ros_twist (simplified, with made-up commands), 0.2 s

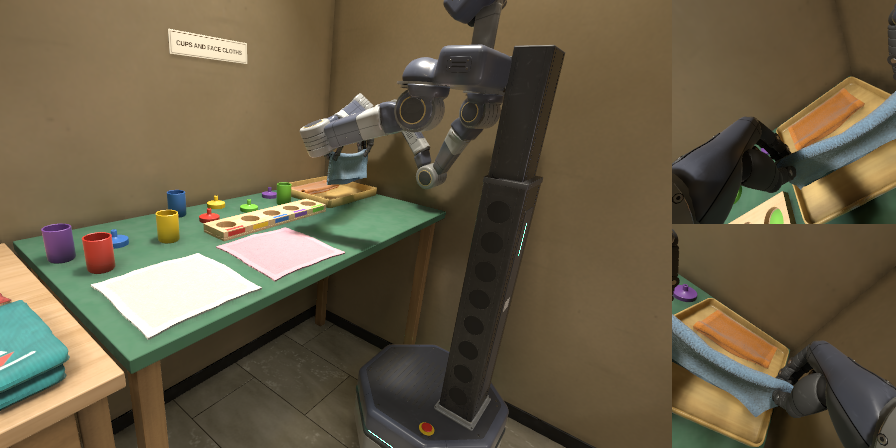R 561 -235 187, 9 4 -100, 100 0 9, 4, tips 15 35 124, 21 54 126, 4 53 126, -12 47 121, -28 50 110. L 560 -32 188, 9 -5 -100, -100 0 -9, 5, tips 15 -34 125, 21 -54 126, 4 -54 126, -12 -47 122, -28 -49 109. Base. Camera -375 1088 417, 59 -74 -33, -76 -64 7

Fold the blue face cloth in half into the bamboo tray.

right_twist: {linear: {x: -0.006, y: 0.000, z: 0.003}, angular: {x: 0.00, y: 0.00, z: 0.00}}
right_gripper: {position: 0.000}
right_thumb: {thumb_x: 0.000, thumb_y: 0.000, thumb_z: 0.000}
right_index: {index_x: 0.000, index_y: 0.000, index_z: 0.000}
right_middle: {middle_x: 0.000, middle_y: 0.000, middle_z: 0.000}
right_ring: {ring_x: 0.000, ring_y: 0.000, ring_z: 0.000}
right_little: {little_x: 0.000, little_y: 0.000, little_z: 0.000}
left_twist: {linear: {x: -0.006, y: 0.000, z: 0.003}, angular: {x: 0.00, y: 0.00, z: 0.00}}
left_gripper: {position: 0.000}
left_thumb: {thumb_x: 0.000, thumb_y: 0.000, thumb_z: 0.000}
left_index: {index_x: 0.000, index_y: 0.000, index_z: 0.000}
left_middle: {middle_x: 0.000, middle_y: 0.000, middle_z: 0.000}
left_ring: {ring_x: 0.000, ring_y: 0.000, ring_z: 0.000}
left_little: {little_x: 0.000, little_y: 0.000, little_z: 0.000}
cmd_vel: {linear: {x: -0.003, y: 0.000}, angular: {z: 0.00}}
